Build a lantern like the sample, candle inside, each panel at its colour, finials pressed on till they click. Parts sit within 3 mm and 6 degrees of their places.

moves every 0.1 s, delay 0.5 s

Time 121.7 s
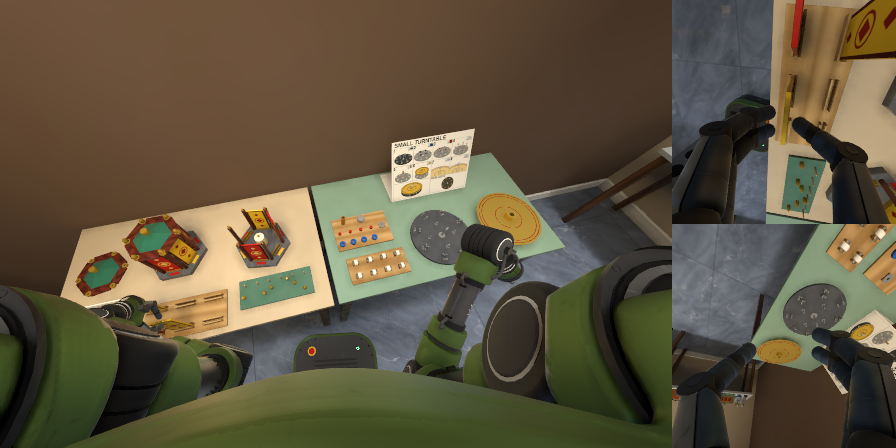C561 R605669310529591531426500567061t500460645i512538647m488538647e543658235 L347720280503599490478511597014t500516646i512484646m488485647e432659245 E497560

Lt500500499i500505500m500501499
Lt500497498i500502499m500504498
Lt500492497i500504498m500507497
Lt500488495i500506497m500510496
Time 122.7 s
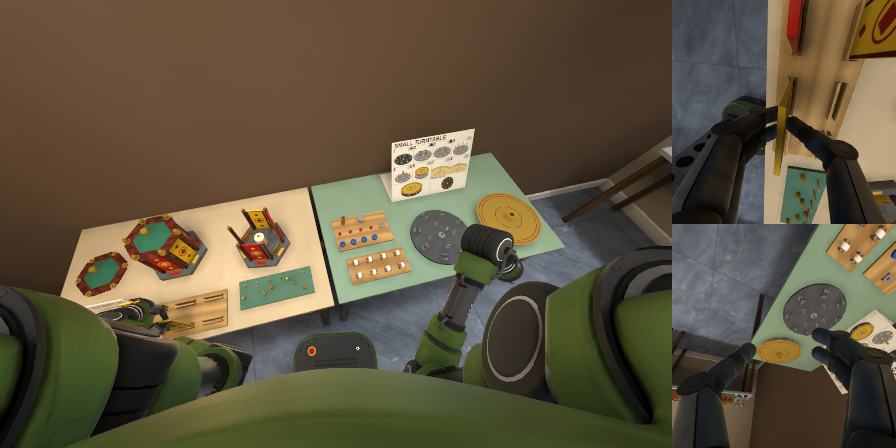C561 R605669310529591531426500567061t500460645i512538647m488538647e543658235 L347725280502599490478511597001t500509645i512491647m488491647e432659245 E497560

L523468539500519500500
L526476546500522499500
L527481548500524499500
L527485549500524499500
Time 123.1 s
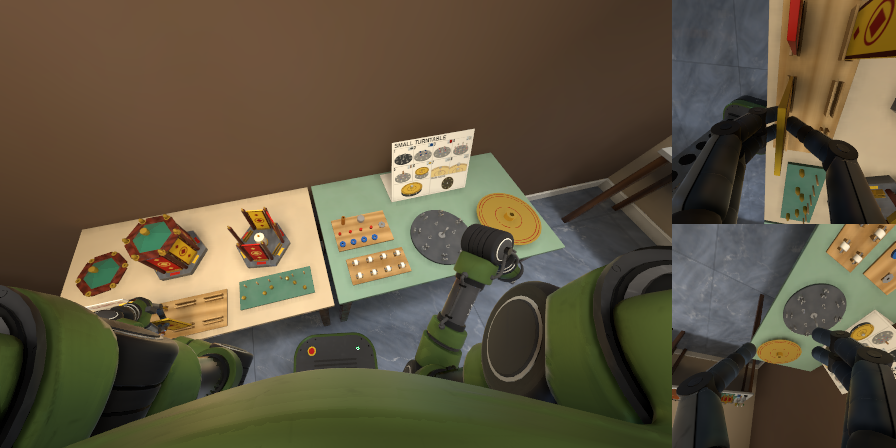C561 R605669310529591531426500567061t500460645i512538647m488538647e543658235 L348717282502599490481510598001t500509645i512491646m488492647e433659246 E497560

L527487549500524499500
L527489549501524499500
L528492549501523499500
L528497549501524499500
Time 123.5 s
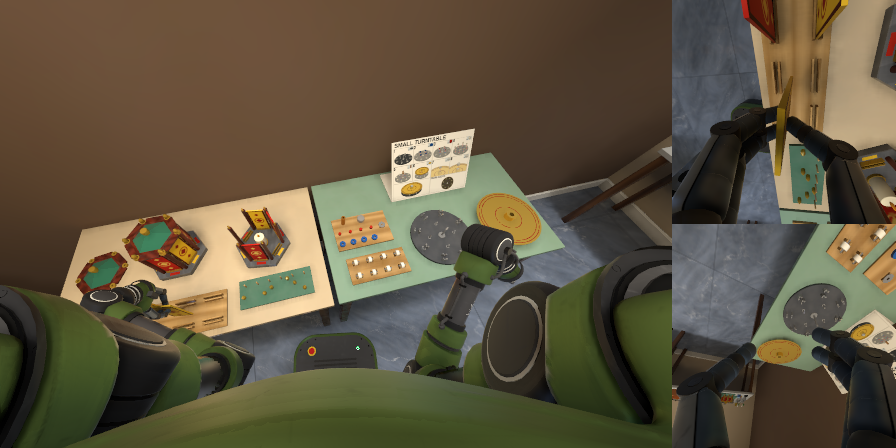C561 R604669310529591531426500567061t500460645i512538647m488538647e543658235 L355708296499599489504511599001t500509645i512491646m488492647e432659247 E497560

L527502549500523500500
L527506550500524500500
L527508550501524500500
L528509551501524499500
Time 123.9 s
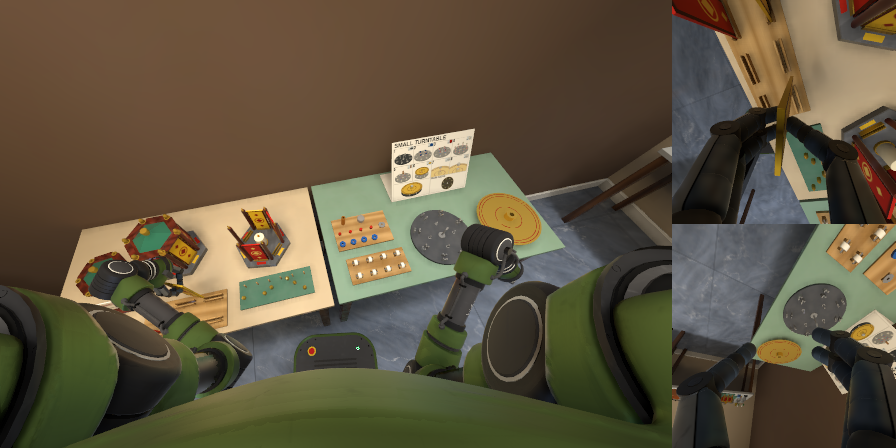C561 R605669310529591531426500567061t500460645i512538647m488538647e543658235 L363704310497599489528511595001t500509645i512491646m488492647e429659251 E497560

L529511550501523499500
L529514550501523499500
L529516548501522500500
L525517540501517500500
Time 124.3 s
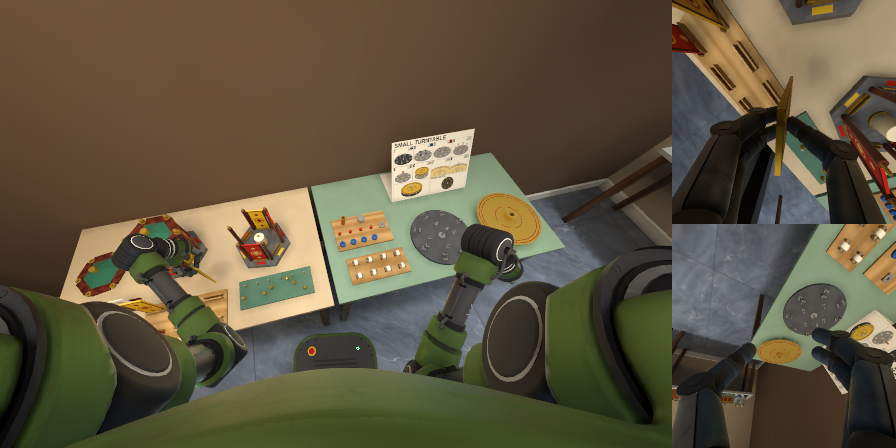C561 R605669310529591531426500567061t500460645i512538647m488538647e543658235 L372705327494599490552512584001t500509645i512491646m488492647e426657257 E497560

L519516528501512500500
L511511515
hold
hold
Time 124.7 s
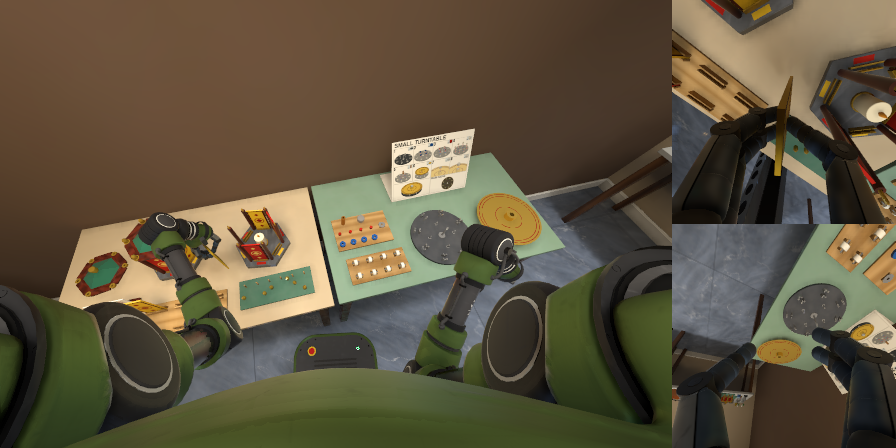C561 R605669309529591531426500567061t500460645i512538647m488538647e543658234 L382710343492599492573511567001t500509645i512491646m488492647e423655267 E497560

hold
hold
hold
L505500501499501499500
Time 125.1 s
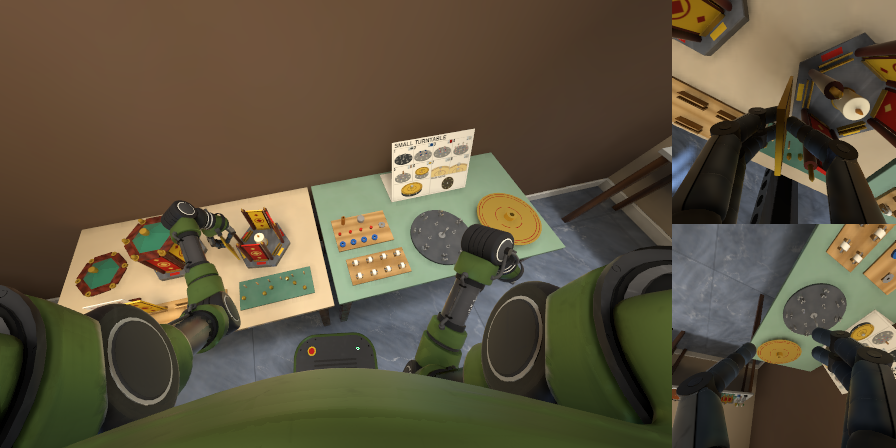C561 R605669309529591531426500567061t500460645i512538647m488538647e542658234 L388715353491599493582511557001t500509645i512491646m488492647e422653272 E497560

L510501504499503499500
L515502506498503499500
L516502508
L516501508499501499500
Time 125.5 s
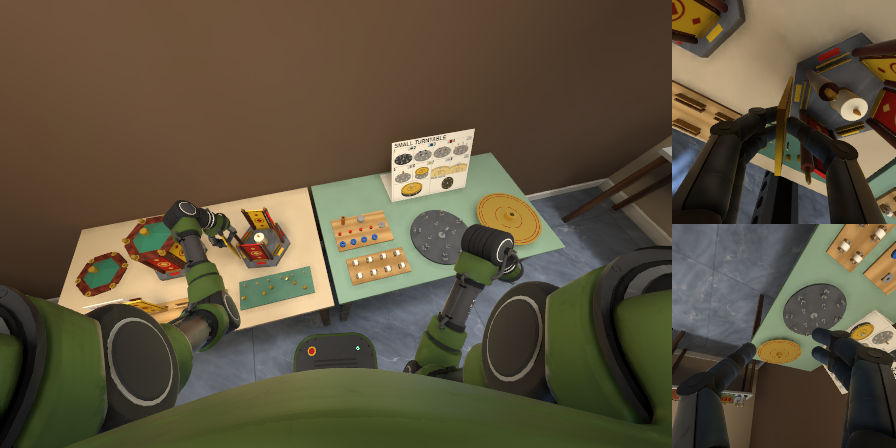C561 R605669309529591531426500567061t500460645i512538647m488538647e543658234 L388715353491599494582511557001t500509645i512491646m488492647e422653272 E497560

L514501508
L510504505
L505508502
L502511500
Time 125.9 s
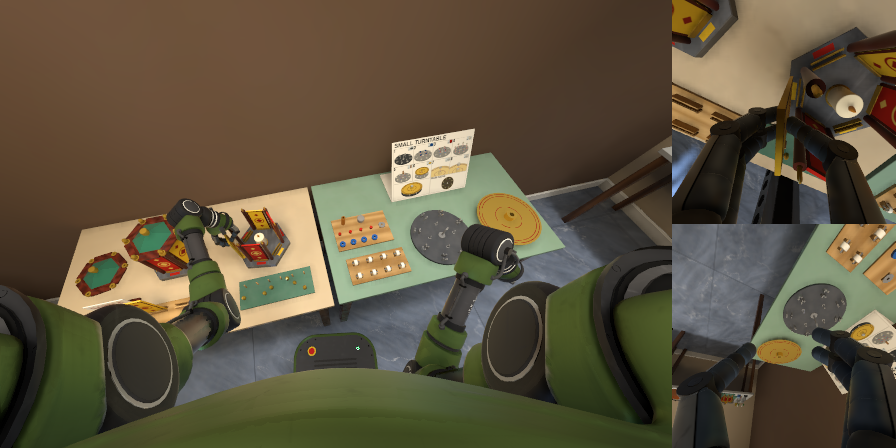C561 R605669309529591531426500567061t500460645i512538647m488538647e543658234 L391716355492599492583511554001t500509645i512491646m488492647e422653274 E497560

L500512499
L500511499
L500511499
hold
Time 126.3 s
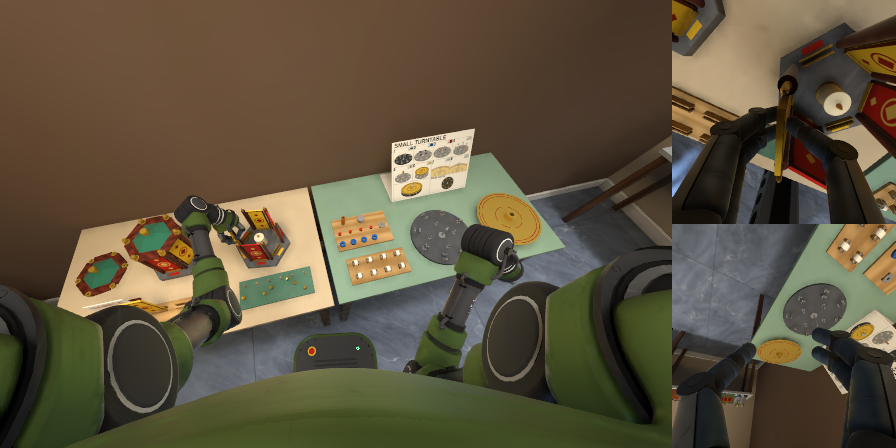C561 R604669309529591531426500567061t500460645i512538647m488538647e542658234 L395717357493599492584510554001t500509645i512491646m488492647e423652275 E497560

hold
hold
L500501499t500492497i500506498m500508496
L500502499t500497499i500502499m500503499
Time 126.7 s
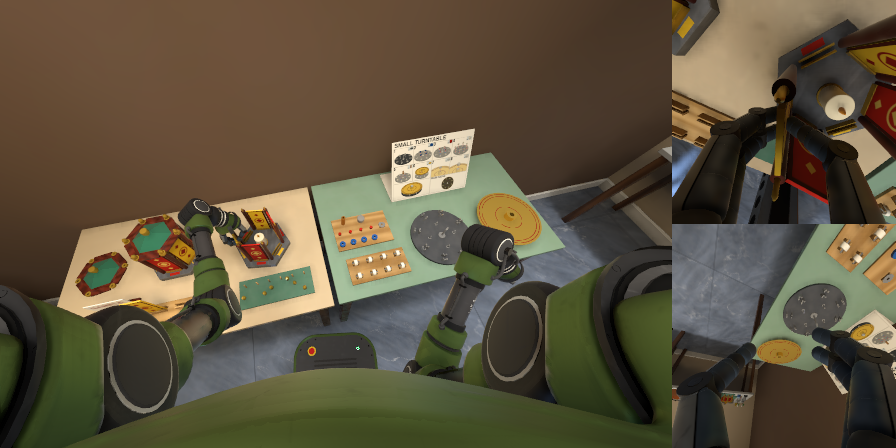C561 R605669309529591531426500567061t500460645i512538647m488538647e543658234 L395721357493599492584510554001t500509645i512491646m488492647e423652276 E497560

Lt500501500i500499500m500499500
L500500499t500502500i500498500m500498500
L500491499t500503500i500497500m500497500
L500478499t500504500i500496500m500496500
L500461499
L499449498500501501500t500503500m500496500
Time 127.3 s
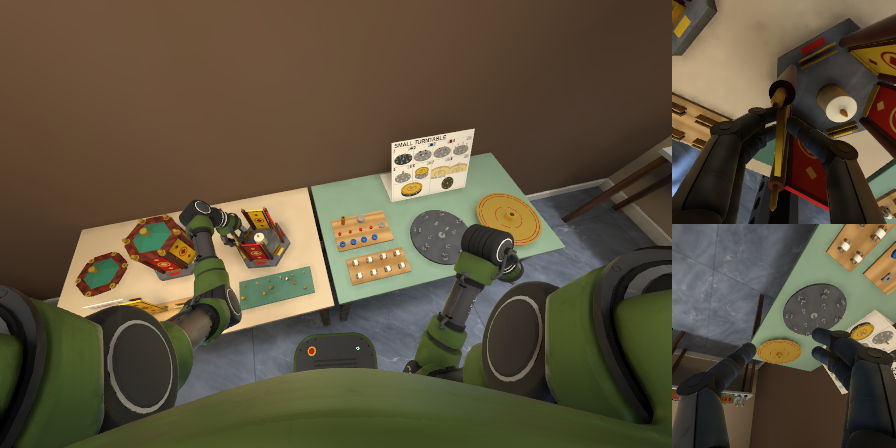C561 R604669309528591531426500567061t500460645i512538647m488538647e542658234 L395722357493599492584510554002t500510645i512490646m488491647e422652276 E497560

L491444492500506501500t500507500i500494500m500492499
L481448486499512502500m500493499
L471464480499518503500m500495499
L465482477499522503500m500498500
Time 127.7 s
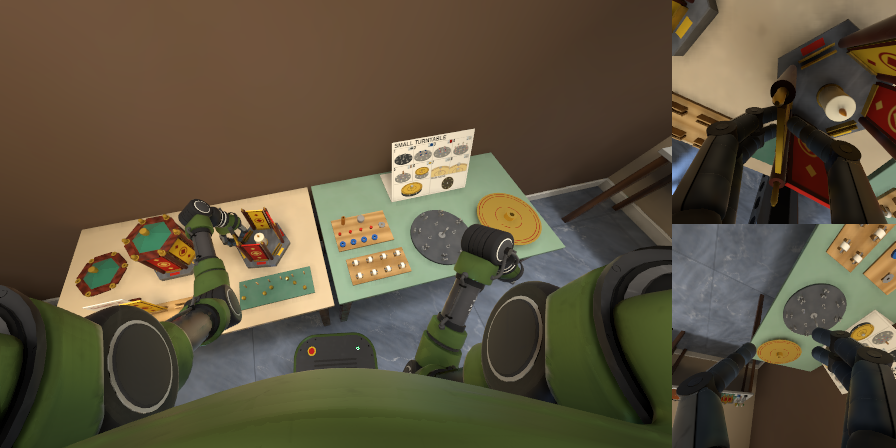C561 R605669309529591531426500567061t500460645i512538647m488538647e543658234 L395719357493599492584510554009t500514646i512487646m488488648e423652275 E497560

L463504475499524503500
L463519475499524503500
L465532474499524503500
L465539474499524503500
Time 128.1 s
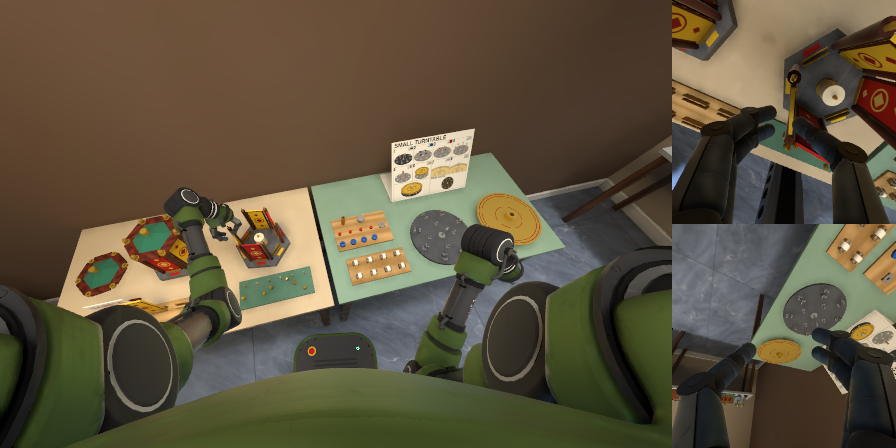C561 R604669309528591531426500567061t500460645i512538647m488538647e542658234 L391701355491599493587512547022t500520646i512481646m488481647e421652275 E497560

L465541473500524503500
L465539473500524503500
L464534472500524502500
L463528472500524501500
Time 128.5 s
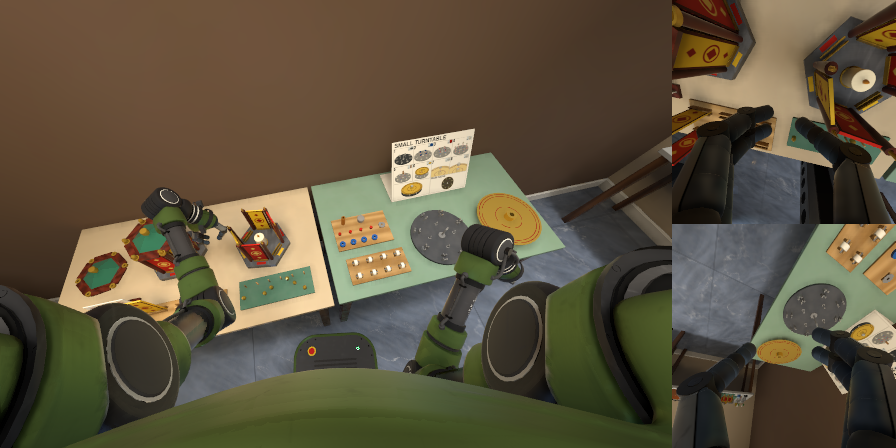C561 R605669309529591531426500567061t500460645i512538647m488538647e543658234 L378704346485599496597515519024t500521646i512480646m488480647e418652274 E497560

L462522471500524501500
L462517470501524501500
L462512469501524501500
L462507469501524500500
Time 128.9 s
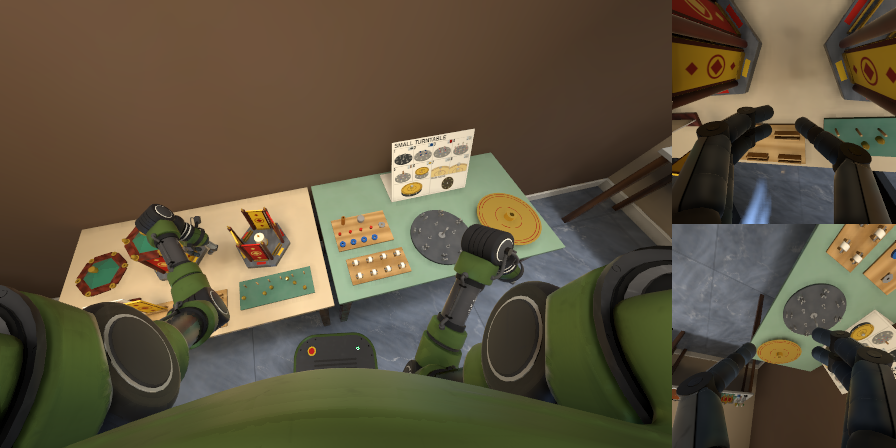C561 R605669309528591531426500567061t500460645i512538647m488538647e543658234 L366718338482598501598518492024t500521646i512480646m488480647e414651273 E497560

L461502469500524500500
L459497470500524500500
L456489474500524500500
L455483477500524500500
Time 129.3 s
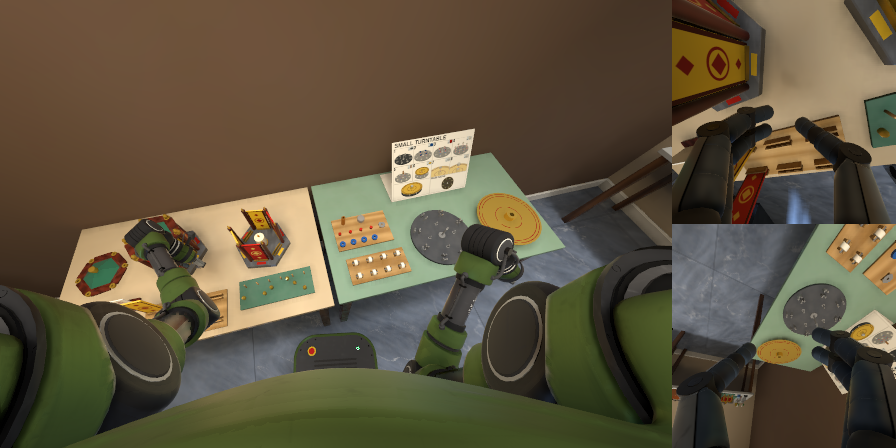C561 R605669309529591531426500567061t500460645i512538647m488538647e543658234 L354724330482598506593519469024t500521646i512480646m488480647e408649273 E497560

L453475482500524501500
L453470484500524501500
L455467485500524501500
L459466483500524500500
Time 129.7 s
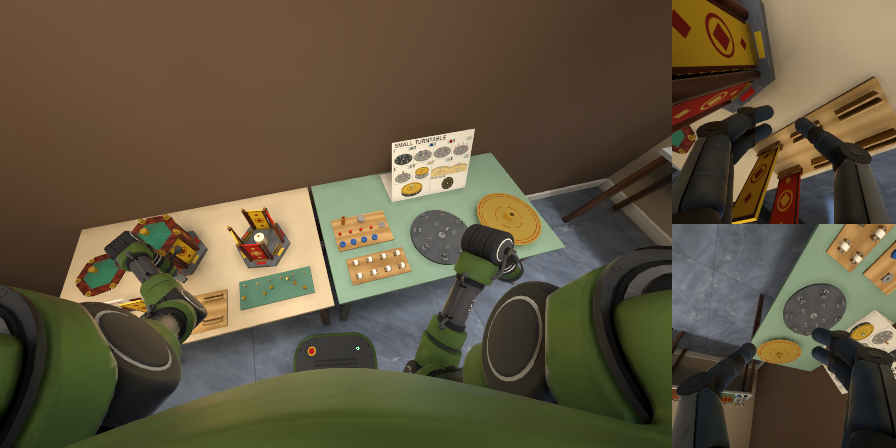C561 R605669309529591531426500567061t500460645i512538647m488538647e543658234 L341725320485598511581519445024t500521646i512480646m488480647e400646273 E497560

L468469477498524499500
L478474471496524499500
L490484464494523498500
L499493461494521498500
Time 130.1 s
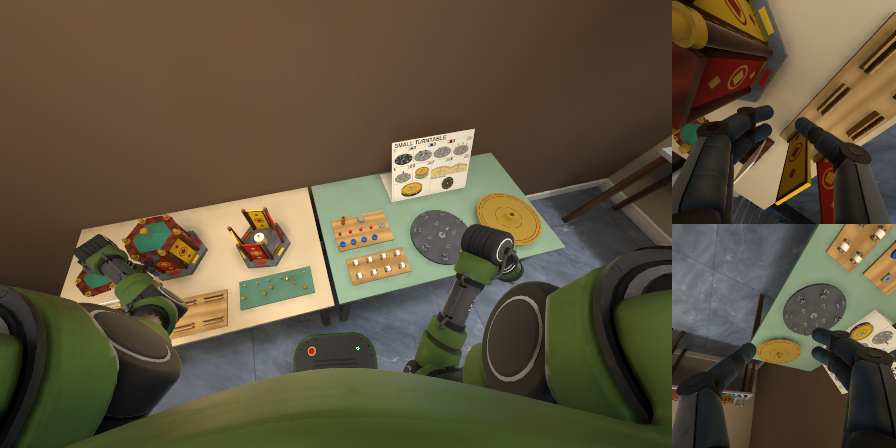C561 R605669309529591531426500567061t500460645i512538647m488538647e543658234 L325717315488598516563520425024t500521646i512480646m488480647e391640274 E497560

L505505465494517498500
L506512474496512499500
L505511485
hold
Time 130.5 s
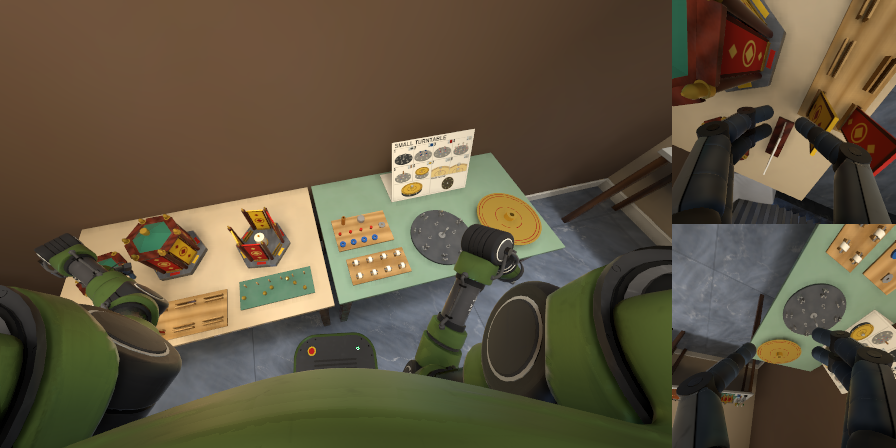C561 R605669309529591531426500567061t500460645i512538647m488538647e543658234 L315708307494598516540517410024t500521646i512480646m488480647e386637272 E497560

L501501497499500500500
L501500499
hold
hold
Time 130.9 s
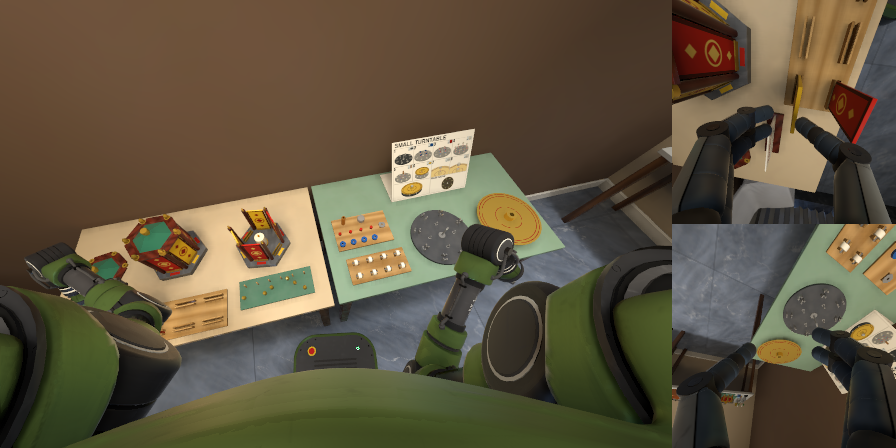C561 R605669310529591531426500567061t500460645i512538647m488538647e543658235 L315709297499599511522511403024t500521646i512480646m488480647e388640269 E497560

hold
hold
L501506499500500501500
L502515498t500495500i500504500m500505500
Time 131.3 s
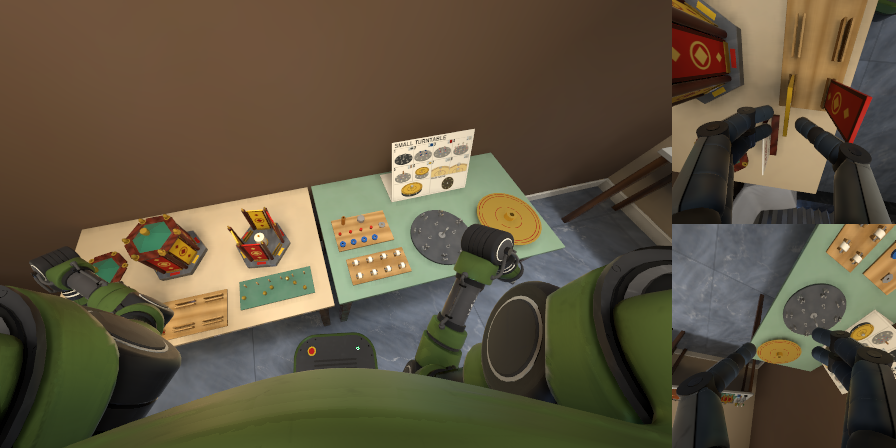C561 R605669310529591531426500567061t500460645i512538647m488538647e543658234 L315711296499599510522510403024t500521646i512480646m488480647e389640269 E497560

L502528498500501501500
L502535499t500495500i500505500m500505500
L501534499t500494500i500505500m500506500
L501526499t500495500i500505500m500505500
L501515499t500494500i500505500m500506500
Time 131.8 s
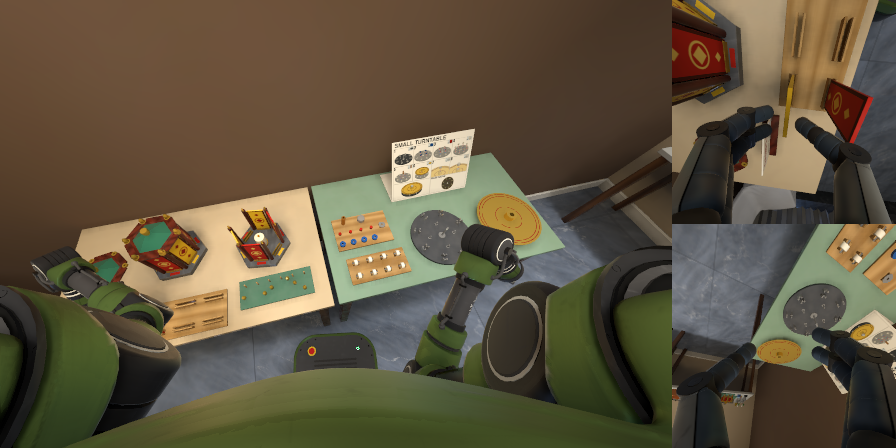C561 R605669310529591531426500567061t500460645i512538647m488538647e543658234 L315713296498599510522510403023t500520646i512481646m488480647e388640269 E497560

L501506499t500494500i500505500m500506500
Lt500494500i500505500m500506500
Lt500499499i500501500m500502499
Lt500495497i500503498m500505497
